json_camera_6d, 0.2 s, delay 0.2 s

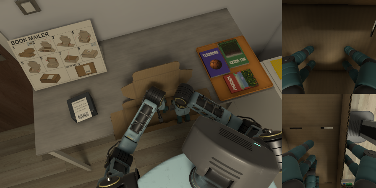R 188 96 1100, 9 43 90, 24 86 -44, 60, tips 19 -39 131, 19 38 131, -19 38 131, -19 -39 131. L 75 81 1155, 6 34 94, -96 26 -3, 62, tips 19 39 131, 19 -39 131, -19 -39 131, -19 39 131. Base. Camera 1977, -9 -43 -90
{"right": {"position": [0.188, 0.096, 1.100], "rotation": [0.966, -0.257, 0.031, 0.244, 0.864, -0.441], "gripper": 0.060, "thumb": [0.019, -0.039, 0.131], "index": [0.019, 0.038, 0.131], "middle": [-0.019, 0.038, 0.131], "ring": [-0.019, -0.039, 0.131]}, "left": {"position": [0.075, 0.081, 1.155], "rotation": [0.258, 0.904, -0.340, -0.964, 0.263, -0.032], "gripper": 0.062, "thumb": [0.019, 0.039, 0.131], "index": [0.019, -0.039, 0.131], "middle": [-0.019, -0.039, 0.131], "ring": [-0.019, 0.039, 0.131]}, "base": [0.000, 0.000, 0.000]}

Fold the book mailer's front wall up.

{"right": {"position": [0.193, 0.112, 1.125], "rotation": [0.966, -0.258, 0.034, 0.223, 0.756, -0.616], "gripper": 0.061, "thumb": [0.019, -0.039, 0.131], "index": [0.019, 0.038, 0.131], "middle": [-0.019, 0.038, 0.131], "ring": [-0.019, -0.039, 0.131]}, "left": {"position": [0.075, 0.087, 1.166], "rotation": [0.259, 0.908, -0.331, -0.964, 0.263, -0.032], "gripper": 0.062, "thumb": [0.019, 0.037, 0.132], "index": [0.019, -0.042, 0.132], "middle": [-0.019, -0.039, 0.131], "ring": [-0.019, 0.039, 0.131]}, "base": [0.000, 0.000, 0.000]}
